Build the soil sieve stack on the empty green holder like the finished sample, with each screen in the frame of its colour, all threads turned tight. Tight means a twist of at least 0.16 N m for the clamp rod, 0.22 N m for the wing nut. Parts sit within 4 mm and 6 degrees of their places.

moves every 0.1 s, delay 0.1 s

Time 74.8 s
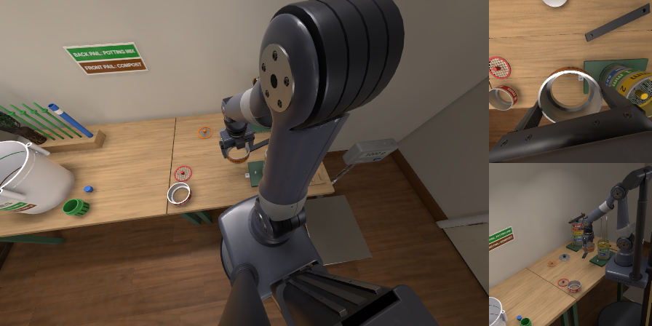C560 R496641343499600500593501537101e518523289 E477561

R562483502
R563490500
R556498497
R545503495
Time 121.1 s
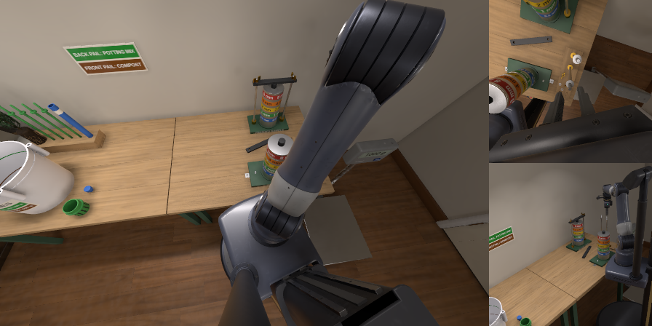C560 R582610376500600500576500565029e541529306 E477561

hold
R499512500
R499523501
R499525501
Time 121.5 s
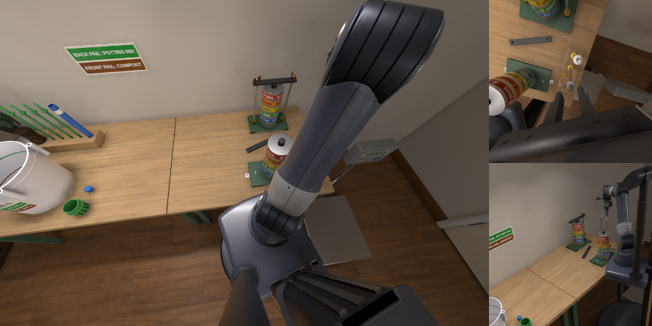C560 R582613376500600500576500565029e542529306 E477561

R499521500500500500471
R499512500
hold
R500500499
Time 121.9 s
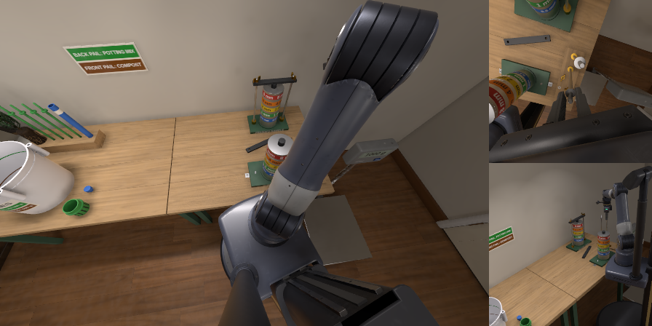C560 R582621377500600500576500565016e543530309 E477561

hold
hold
R500497500
R500486500
R498472499
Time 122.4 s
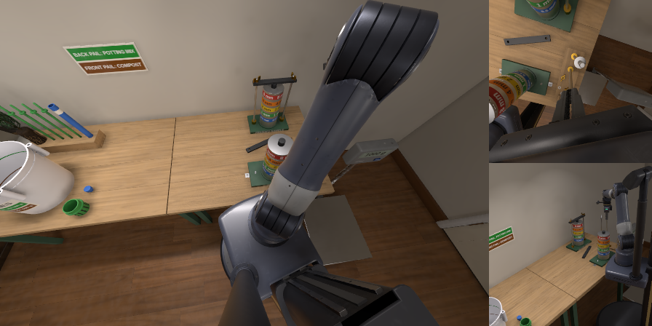C560 R582620377500600500576500565007e543530309 E477561

R495457498
R490449496500499499500
R481453493501498499500
R471464490501498500500
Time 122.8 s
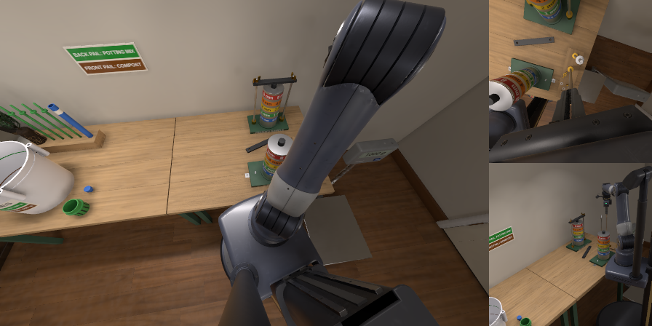C561 R580604376500600500575500566007e539528304 E477561

R458480488500497500500
R449496488500496500500
R445504491500496500500
R443505494500496501500
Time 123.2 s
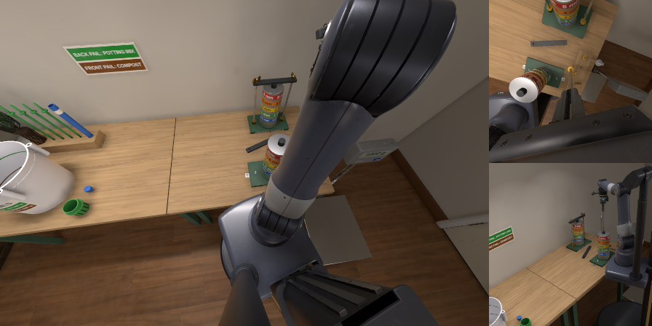C560 R563594371501600500572499569007e531524294 E477561

R443502497500496501500
R442498498500495501500
R444496493500495500500
R446497486500496500500
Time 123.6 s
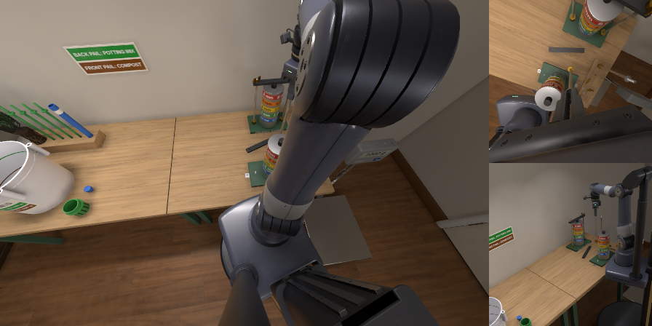C560 R538596370501600500568499574007e525523287 E477561

R456502473500496501500
R466508461500496501500
R478514453499496501500
R487521451499497500500
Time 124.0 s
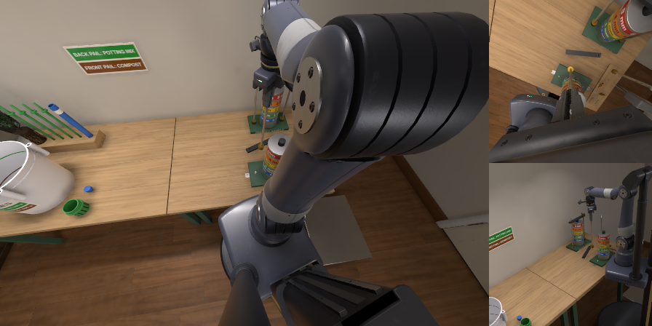C560 R518597359501600501563499578007e524522276 E477561

R494528459499498500500
R498532470
R500528483
R501519493
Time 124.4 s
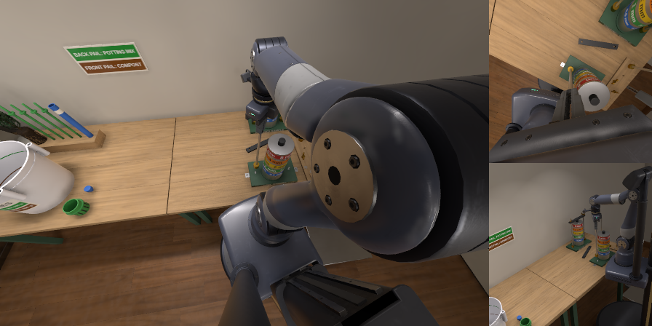C560 R514609341500600500560500580007e526523262 E477561

R501510498500499500500
hold
R500499500500500500500
hold
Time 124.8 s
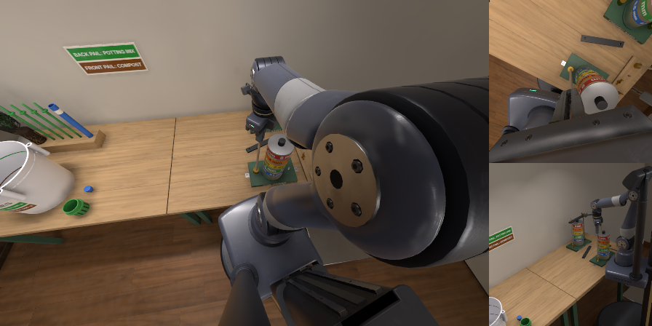C560 R514615339500600500559500580007e526523262 E477561

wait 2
R501500500
R500502500
R500503500
R500502500
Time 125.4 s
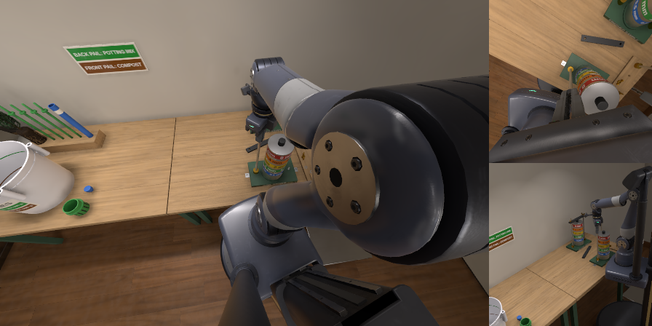C560 R513616339500600500560500580007e526523263 E477561

R501502500
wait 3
R500499500
R500495500
hold
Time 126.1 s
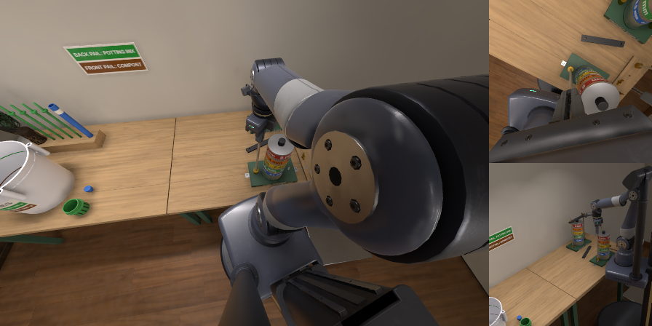C560 R514616339500600500560500580007e526523263 E477561

R501497500
hold
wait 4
R501500501
hold
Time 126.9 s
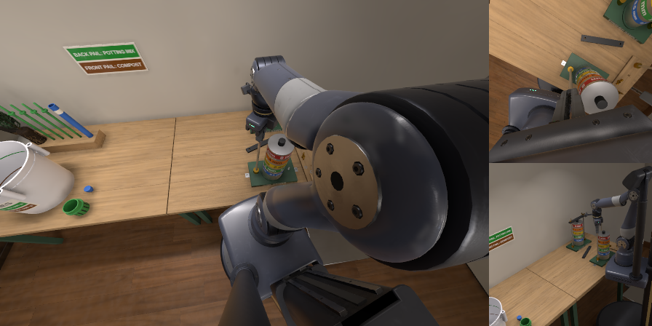C560 R514614339500600500560500580007e526523262 E477561

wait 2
R500499500
R499500500
R499502500
R500503500
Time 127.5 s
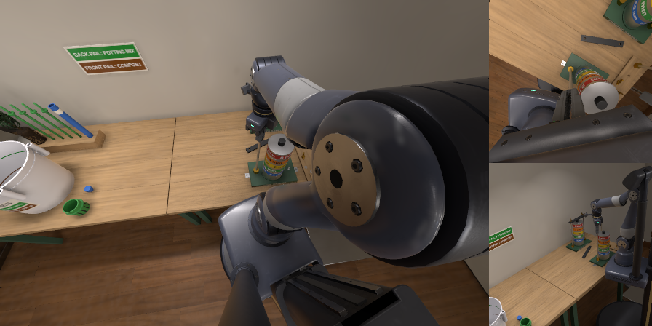C560 R514615339500600500560500580007e526523262 E477561

R501502500
R501502500
hold
hold
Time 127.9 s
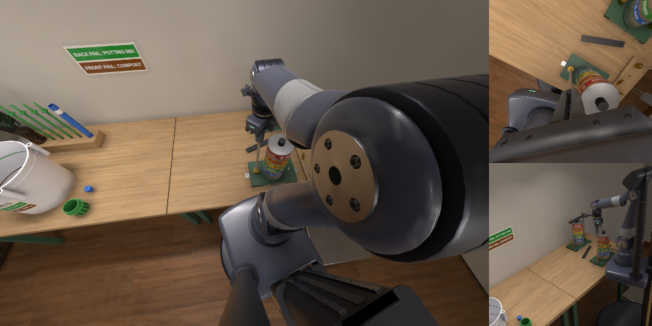C560 R514616339500600500560500580007e526523263 E477561

hold
R501502500
R502504500500504500500
R502503500500523500500
R501501500500543500500
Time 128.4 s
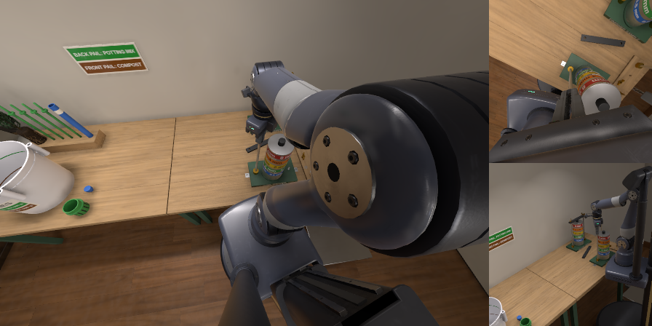C560 R514617339500600500561500579007e525523263 E477561

R501500499499552500500
R501500499499555500500
R501500499500555500500
R502500499500555500500
